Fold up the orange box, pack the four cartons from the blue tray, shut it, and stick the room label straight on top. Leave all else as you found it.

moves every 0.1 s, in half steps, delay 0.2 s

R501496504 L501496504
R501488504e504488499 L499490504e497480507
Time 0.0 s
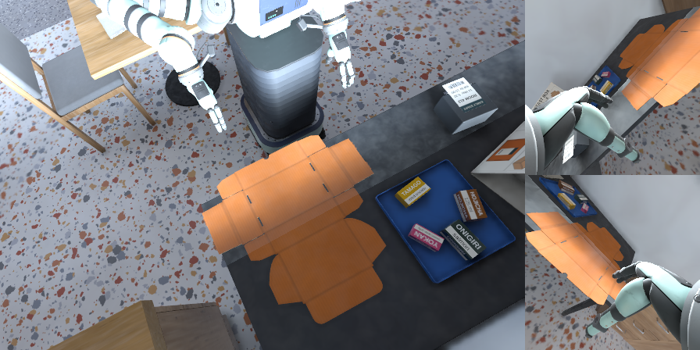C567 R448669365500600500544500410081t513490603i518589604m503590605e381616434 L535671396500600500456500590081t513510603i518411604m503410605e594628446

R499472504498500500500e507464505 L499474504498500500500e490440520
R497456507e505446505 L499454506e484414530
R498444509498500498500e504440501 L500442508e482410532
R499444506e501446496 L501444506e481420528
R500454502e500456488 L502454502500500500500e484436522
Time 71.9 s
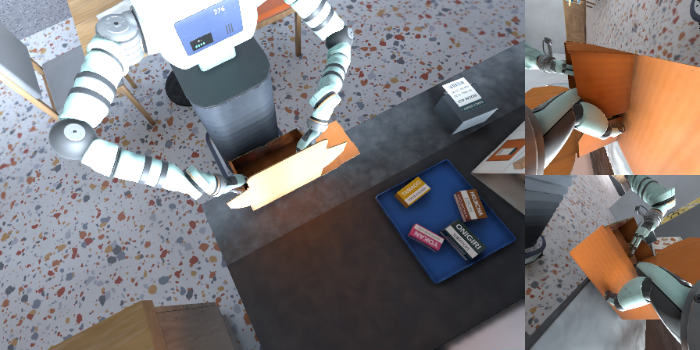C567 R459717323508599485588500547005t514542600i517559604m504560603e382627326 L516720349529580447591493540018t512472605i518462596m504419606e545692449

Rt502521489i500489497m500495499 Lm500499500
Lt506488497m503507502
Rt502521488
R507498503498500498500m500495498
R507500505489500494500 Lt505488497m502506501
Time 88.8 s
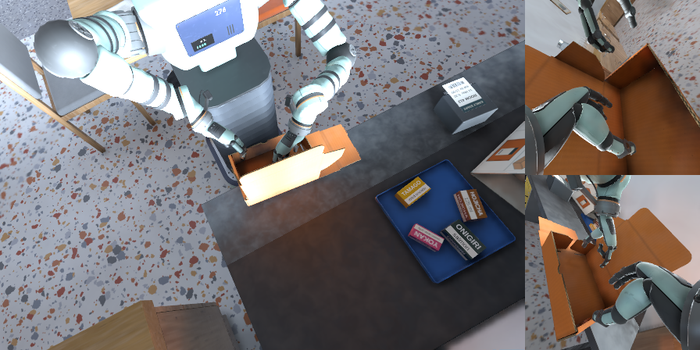C567 R459687346515598491581483444053t513507604i518572605m504573605e408582344 L496699342503600491569505572048t513502604i512419604m505464562e542683422

hold
L520488518495496507500
R498498500 L537478533492494512500
L528484527493496507500
L511494512
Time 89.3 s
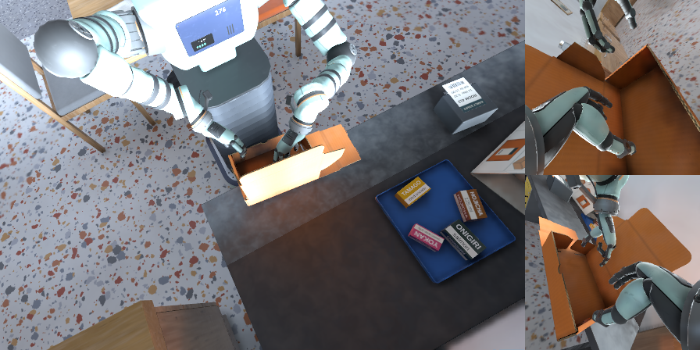C567 R459687346515598491581483444053t513507604i518572605m504573605e408582344 L498698344501599490568507573048t513502604i512419604m505464562e543684425

hold
hold
hold
hold
hold
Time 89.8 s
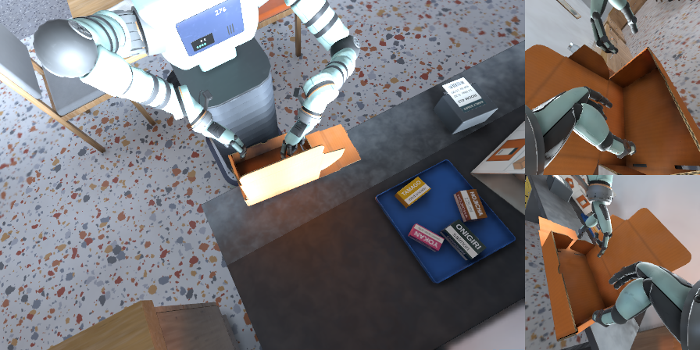C567 R459687346515598490581483444053t513507604i518572605m504573605e408582344 L502696347498599487566512574048t513502604i512419604m505464562e546684430

hold
L498498502
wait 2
R517504495499486504500e492510489 L535494532492498512500
R536510487498470511500e486518482 L570490564486496523500e521522606
R542510486496466511500e488520482 L583490577485494525500e514520622
R542508486498466511500e493522483 L579498578486490521500e505514617
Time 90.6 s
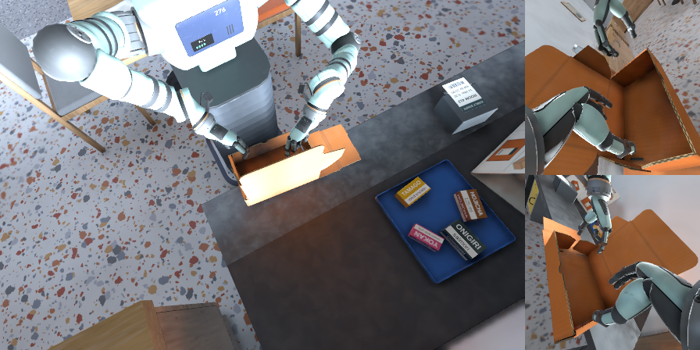C567 R461688345513599491585485450053t513507604i518572605m504572605e407583343 L506696351492598483564518574048t513502604i513419604m505464562e547685435

R542508484498464511500e499524484 L569512578494482511500e496510613
R540510484498464509500 L559528580502476502500e489506606
R538510484498466509500 L553538581505474497500e480502602
R538514484498468511500 L551544580505474497500e471502598
R534528487500472508500 L545554575502480500500e457508590
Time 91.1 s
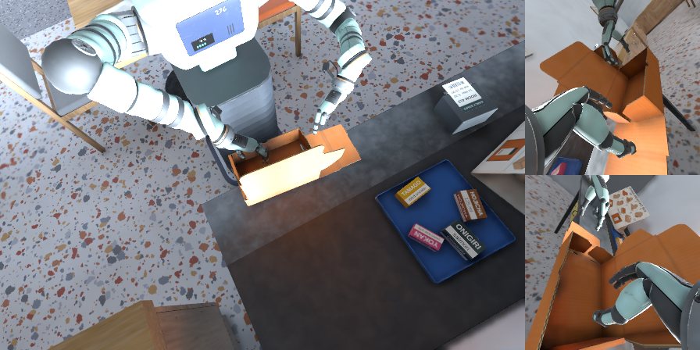C567 R473692340505600492598494482053t513507604i518572605m504572605e407588339 L526700372484595474549530582048t513502604i513419604m505464562e548689467

R525546491499478506500 L540566569496488501500e444512578
R513568493498488502500 L537574564492494502500e438514565
R504586497 L534580560489498504500e438516549
R496588501 L534582558489500504500e442516534
R496578503 L534582558489500504500
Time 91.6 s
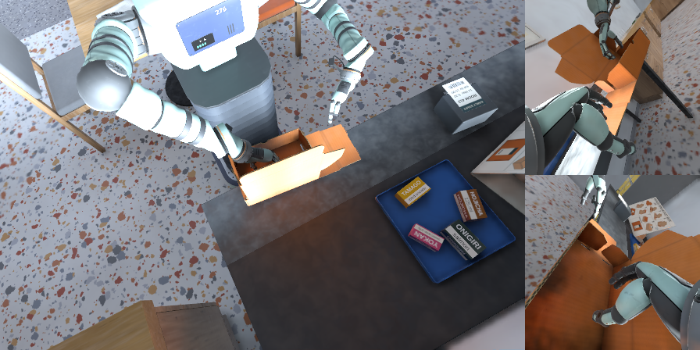C567 R480705337500600491600501502053t513507604i518572605m504572605e416598336 L538717391486594469538534586048t513502604i513419604m505464562e535692491

R498556500 L533582561489500504500
R496536501 L529576555489500504500
R494520501 L519544533492500502500
R496520501 L506514509
hold
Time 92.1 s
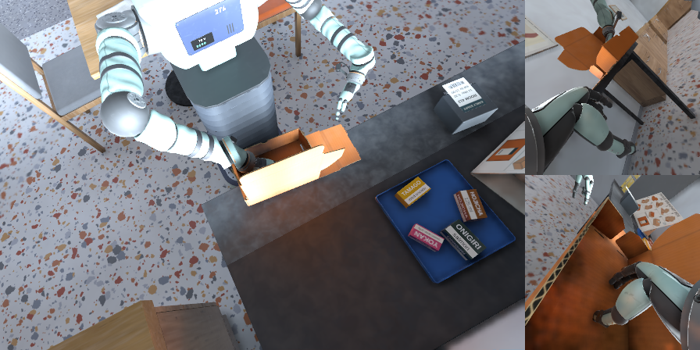C567 R480720338501600491600499502052t512507604i517571605m504572605e418615331 L547739406481589458536546581048t513502604i513419604m505464562e522695497

Rt501500501
Rt502500501i501502501
hold
Ri502503501 L501496496
hold
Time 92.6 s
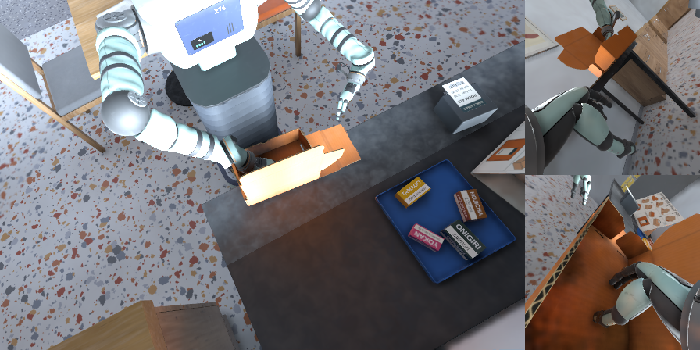C567 R480720338501600491600499502053t512506604i517570605m504572605e418615331 L547740407481589458536546581048t513502604i513419604m505464562e521696496

L501496496
Ri502504501
hold
Rt502500501
Ri502505500 Lm500500501
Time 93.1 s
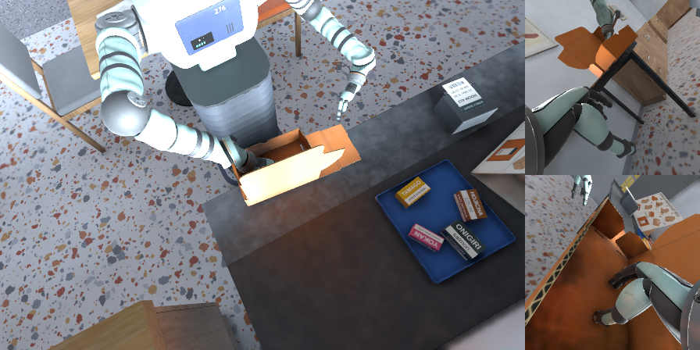C567 R480719337501600491600499502052t512506604i517570605m504572605e418615331 L548740406481589458536546581048t513502604i513419604m505464562e522696496

Rt502500501 Lt500502500i501497500m500499510
Lt500505500i503494500m499491527
Ri502505500 Lt500507500i505493500m498466540
Lt500506500i504495500m499449533
Ri502506500 Lt500504499m499455517
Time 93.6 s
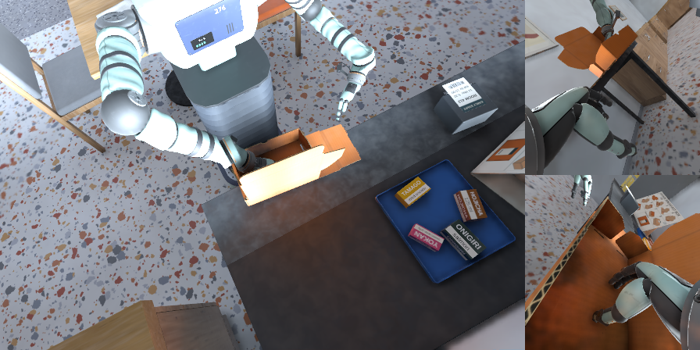C567 R480719337501600491600500502052t512507605i518571605m504572605e418614332 L548740406481589458536546581055t513505604i514415604m504461580e522696496

Rt502500500 Lm500477503
Lt500501500m500490499
Ri502506500
Rt502499500 Li501491496m500489498
Ri502506500 Li502493497m500484495
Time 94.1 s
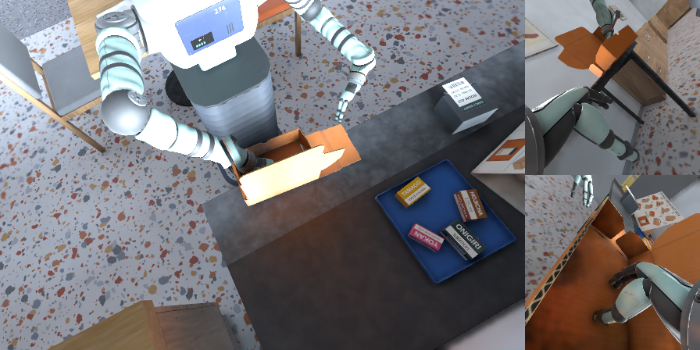C567 R480719337501600491600500502052t513507605i518571605m504572605e418614332 L548740406481589458536546581081t513511603i517411604m503413605e522696496

Li503494497m500484495
Ri502507500 Li502494497m500484493
Li501494497m500485492
Li501494497m500488493
Rt503499500 Li501494496m501491494
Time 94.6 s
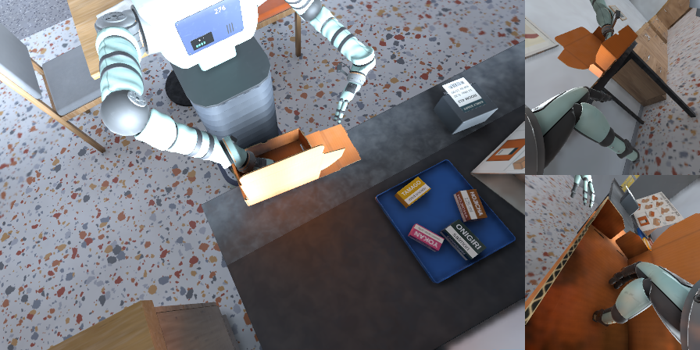C567 R480719337501600491600499502052t513507605i518571605m504572605e418614331 L548740406481589458536546581081t513511603i520404602m503391599e522696496

Li501494496m501494496
Rt503498500 Li500494496m500495497
Li500494496m500496498
Ri501508500 Li500494496m500497498
Li501494496m500497498
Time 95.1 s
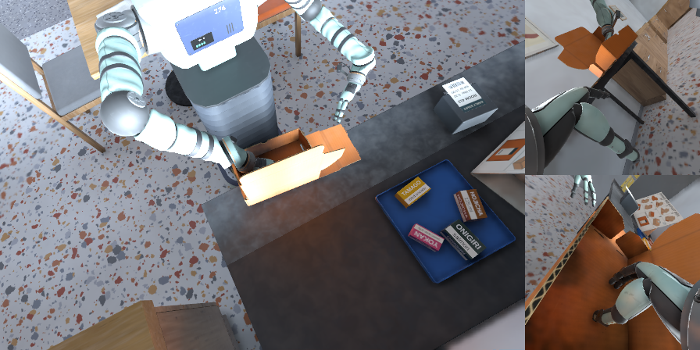C567 R480720337501600491600499502052t513507604i518571605m504572605e418615331 L548740406481589458536546581081t513511603i521398598m504378591e522696496

Li501494496m500496498
Li501494496m500497498
Li501495495m500497497
L500500498i500495495
Li501494493
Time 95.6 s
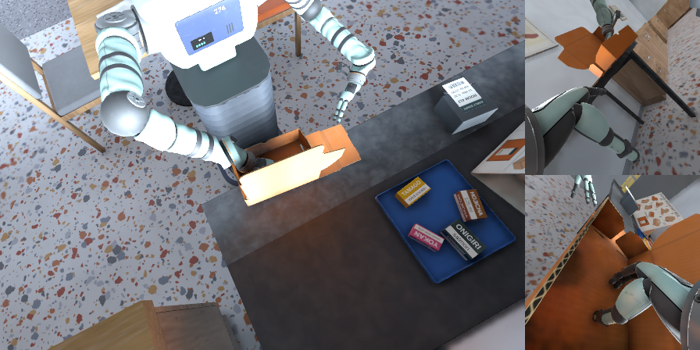C567 R480720337501600491600499502052t513507604i518571605m504572605e418615331 L548740406481589458536546581081t513511603i521390592m504373588e522696496

Li501492491
Rt502497500i501509499
hold
hold
L493500467
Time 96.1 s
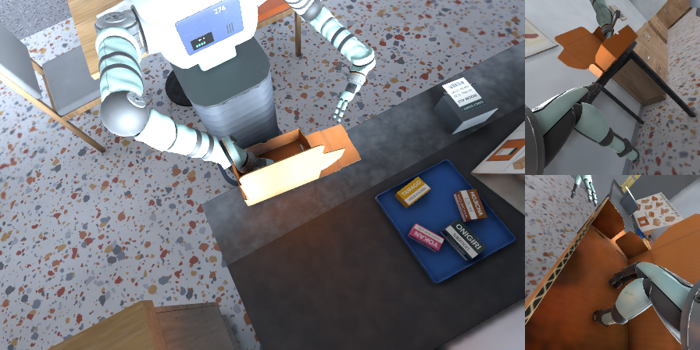C567 R480720337501600491600499502052t513507604i518572605m504572605e418615331 L548740406481589458536546581081t513510603i523381582m504371586e522696496

Rt503497501 L485502424
Ri502509500 L486478427502502500500
L493444463505504497500
L498422482509512496500e551474500
L502416481511524494500
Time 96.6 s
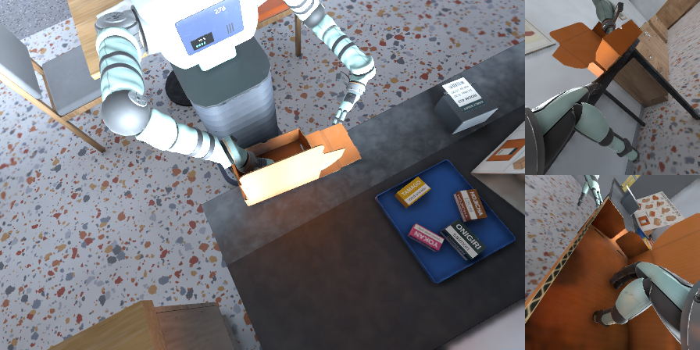C567 R480720337500600491600500502054t513507604i518573605m504572605e419614332 L545737394481590460537544581081t513510603i523380581m504371586e525698489

Ri501506500 L499418476513532493500i500499500
L491420473513534493500i498500501
L482426471513532491500i498500501
Ri501506500 L475434468512532489500i498498498
L467440466512532489500i500496495m500499499
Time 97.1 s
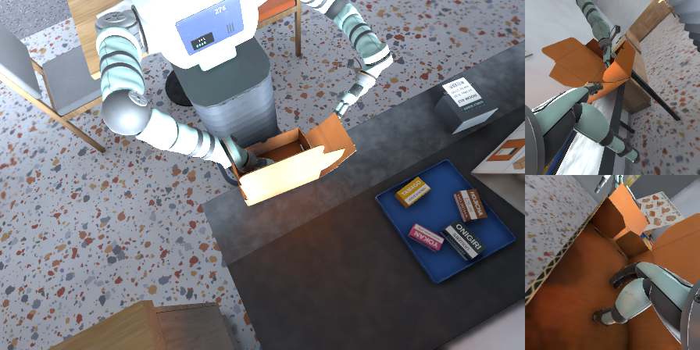C567 R480720337500600491600500502054t513507605i518573605m504572605e419614332 L544715389480595475560532574081t513510603i522381583m504372586e544687484

Ri501505501 L456442462512532487500i501496495m501498498
L449448459513530485500i503496494e539466421
L447456460515526483500m502498498
Rt501500500i500502500m500499500 L464472473509518486500i501500499m502498498
Rt501507500i500496500m500497500 L485488489m502498498
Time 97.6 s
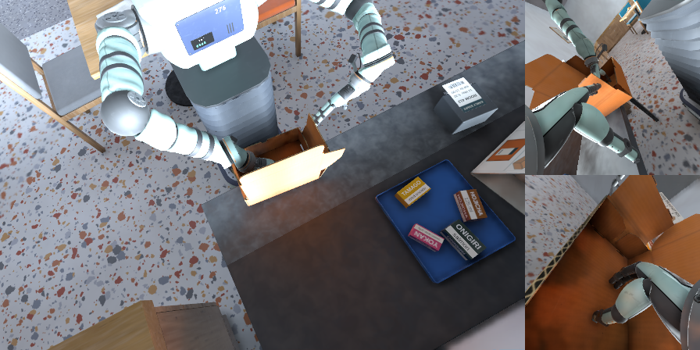C567 R480719337501600491600499502053t513507605i518573606m504572605e418614331 L533701380489599493582514556081t513510603i522377579m503371586e559676466

Rt501514499i499491499m500495500
Rt501518498i500488499m500494499 Lm501500499
Rt501514499i500490500m500497500 Lm499498497
Rt502511500i501492500m500501500 L488488482502504500500t500494501i497518516m499534519
Rt502505500i501494500 L468470451503514495500t500488501i495542524m499551521
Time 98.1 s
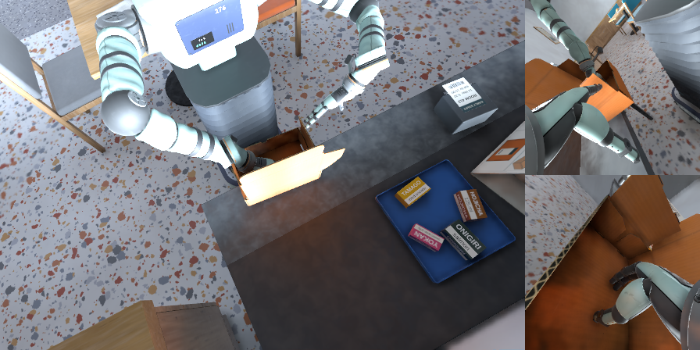C567 R480720338501600491600500502049t511508604i517573605m504567605e418614331 L530698378493600496585509552081t513510603i523379581m505370585e562672459

Rt502503500i501495500m500503500 L453464430505520493500t500487501i496540520m499548516
Rt502502500i501496500 L455476427504520491500t500489501
Rt501501500i500497500m500502500 L457490435502516491500i499510501m499510500
Rt501500500i500498500 L458500443501510494500i500507500m500505500
L460512451i500503501m500500501e470516443
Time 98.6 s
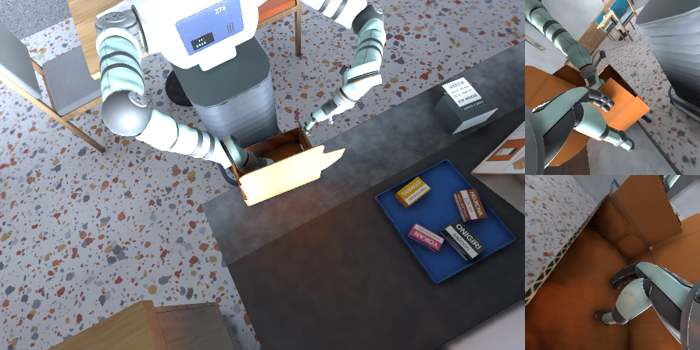C567 R481720338501600491600500502049t512509604i518573605m504570605e418614332 L521693363498600500592502539062t513496606i518421605m504423605e562668440

Rt501499501 L461526459t500501500i500508501m500503500
Rm500501500 L467538468t501487500i499513500m500506500
L477546478t501476498i499517498m500510499
Ri501499501 L491550487498500498500t501478497i499513498m500507499
L503548495493500495500t499509499i500488500m499494500
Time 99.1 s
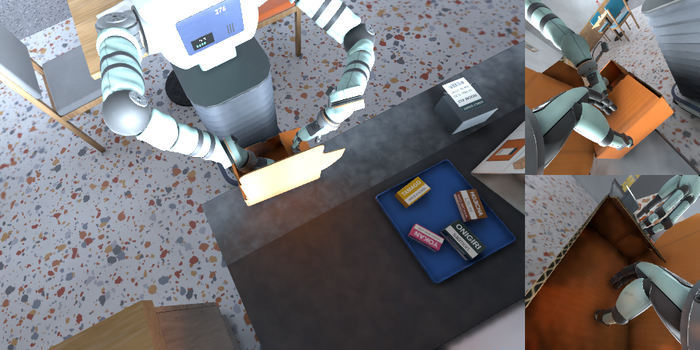C567 R481720338500600491600500502050t511509604i517573605m504571605e419614332 L512699352499600500593500536044t513490606i518435605m504431605e554672425

L511548502489500494500t499517500i500482501
L515546505484500493500t499519499i500479500
L519540504482500493500t500508499
Rt501498500 L512542500484500493500t500501500i500497500
L507536496489498494500i500503500m501502501
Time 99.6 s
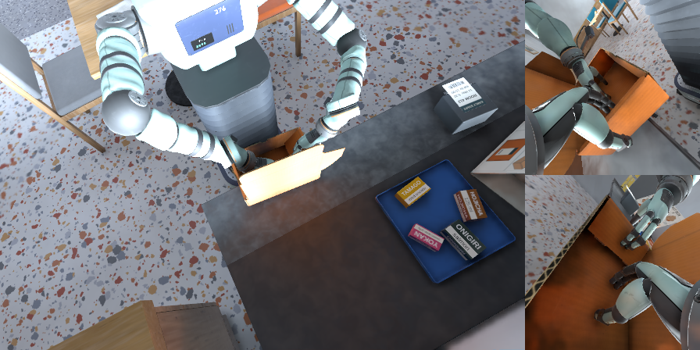C567 R480720338500600491600500502050t512510604i517573605m504571605e419614332 L514711352503599491593500536059t513495604i517423605m503425605e551679430

L504520497i500506500m501503501
Li500505500
Li500504501m500503501
hold
Li500503501m500503500
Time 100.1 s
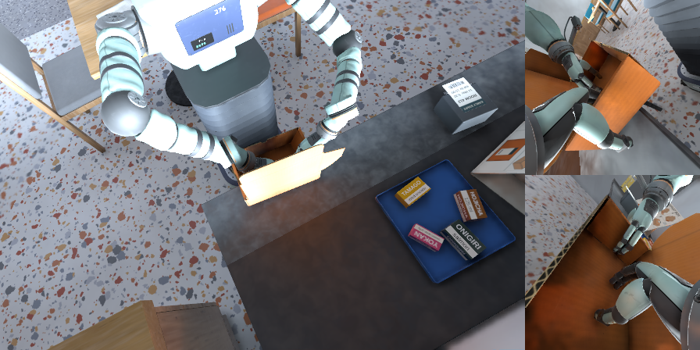C567 R480720338501600491600499502050t512509604i517573605m504571605e418614331 L515717351506598484593500536056t513494605i517425605m504426605e548684434

Lt500496500i501500500m500500499
Li500499500
Lt500496500i500498500
Lt500496500i500499500
Lt500496500i500499500
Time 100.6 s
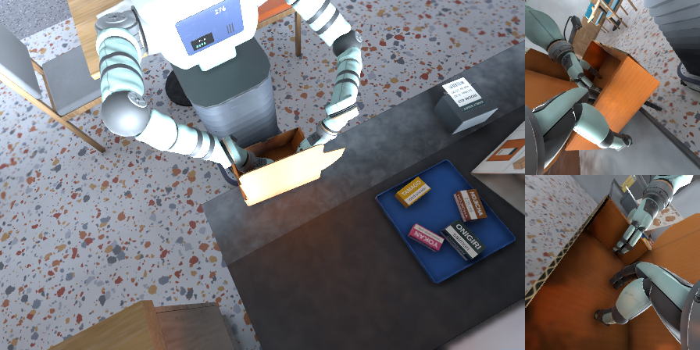C567 R480720338501600491600499502050t511509604i517573605m504571605e418615331 L515717351506599484593500536053t513491605i518425606m504426605e548684434

Lt500496500i500499500
Lt500496500m500500501
Li500499500
Lt500497500
Lt500497500i500499500
Lt500497500m500500499
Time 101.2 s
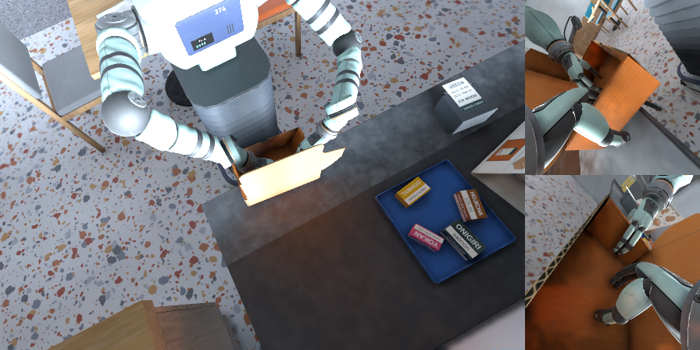C567 R480720338501600491600499502050t511509604i517573605m504571605e418615331 L515717351506598484593500536050t513486605i518423606m504425606e548684434

Lt500497500
Lt500497500i500499500
Lt500497500
Lt500497500
Lt500497500i500499500
Lt500497500
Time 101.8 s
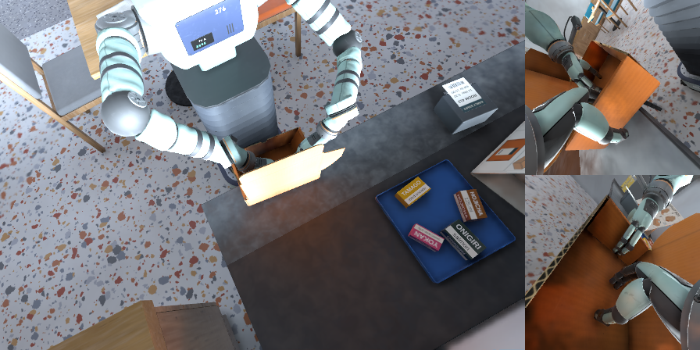C567 R480720338501600491600499502050t511509604i517573605m504571605e418615331 L515717351506598484593500536046t513481605i518421606m504423605e548684434

Lt500497500
Lt499497500m500501501
Lt499497500i500499500
Lt500497500
Lm500501500
Lt500498500m500501500
Lt500498500i500499500m500501500
Lt500497500m500501500
Lt500497500m500501500
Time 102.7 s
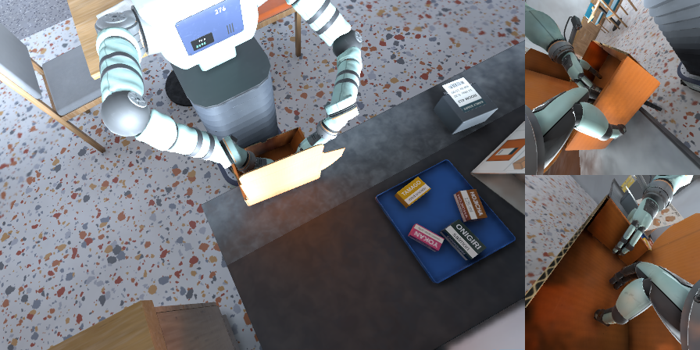C567 R480720338501600491600499502050t511509604i517573605m504571605e418615331 L515717351506598484593500536040t513474605i518419606m503423605e548684434

Lt500497500
Lt500497500
Lt500497500
Lt500497500
Lt500497500
Lt500496500
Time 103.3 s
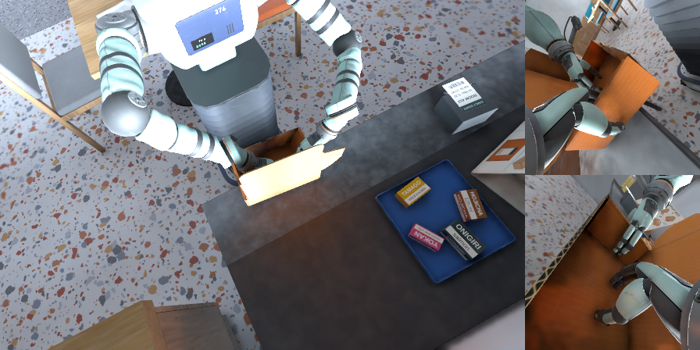C567 R480720338501600491600499502050t511509604i517573605m504571605e418615331 L515717351506598484593500536036t513469605i518418606m503423605e548684434

Lt500496498i500503501m500502500
Lt501485493i500511501m500507500
Lt503475487i499519501m500511499
Lt503474485i499519500m500512499
Lt503475486m500509499
hold
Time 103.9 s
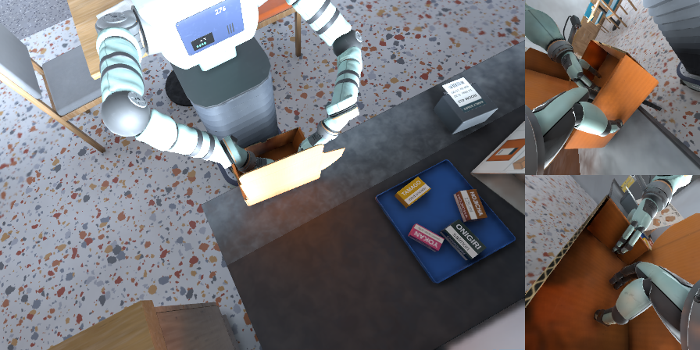C567 R481720338501600491600499502050t511509604i517572605m504571605e418615331 L516717352506599484593500536024t513464603i518427607m503428605e548684434

Li500513499
hold
hold
Li500512499
hold
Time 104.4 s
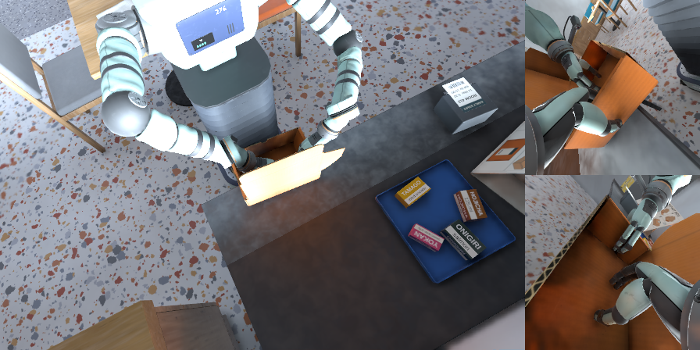C567 R481720338501600491600499502051t511508604i517572605m504571605e418615331 L516717352506599484593500536022t513464603i518429607m503429605e548684434

hold
hold
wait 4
L494496499489500494500t502488495i500506500m500503500e491516514
L494498501476500491500t500501500i500499500m500500501
L495498503469500490500m500499500
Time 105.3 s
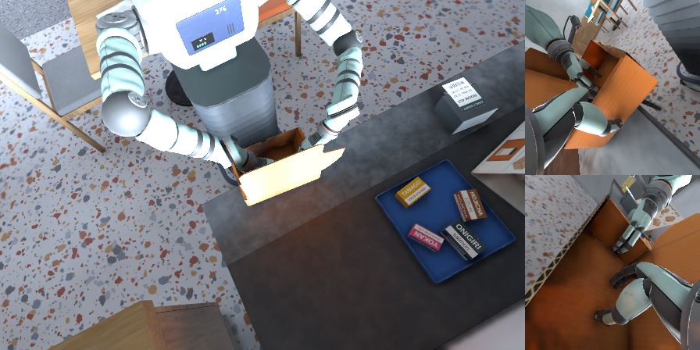C567 R481720338501600491600499502051t511508604i517572605m504571605e418615331 L516717352507598483593500536022t513463603i518429606m503429605e548684434

L496500503471500487500t500501500i500498500m500498500
L498502500482500491500t500501499i500498500m500497499
L498506498491502496500t500501500i500498501m500497500
L498508498495502497500t500515500i500490499m500492500
L498508498496500499500t500526500i500487498
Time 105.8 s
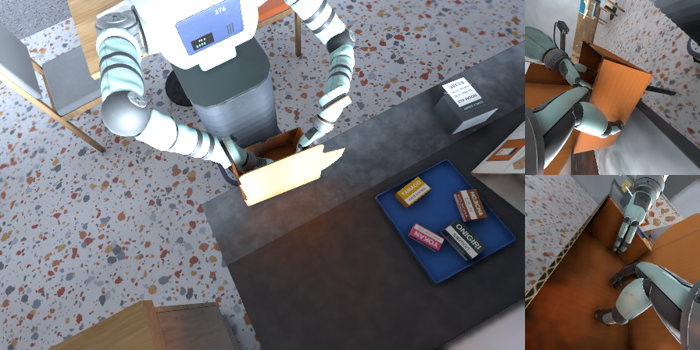C567 R480720338501600491600499502050t511509604i517573605m504571605e418615331 L515717352515591462593500536029t513467603i518425606m503427605e545691443

L498508498496500499500t500526500i500488497
L498508498495500497500t500516500m500498500
L498512498i500501500
L498514498495500497500t500501501i500503501
Li500504501
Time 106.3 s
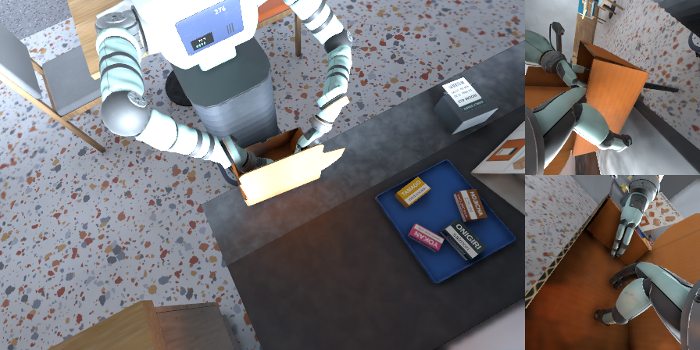C567 R480720338501600491600499502050t511509604i517573605m504571605e418615331 L515719351516589458593500536065t513493604i518412604m503418605e543692445

Li500502500
Li500501499
Li500499498m500502500
Lm500503500
Li500498497m500504500
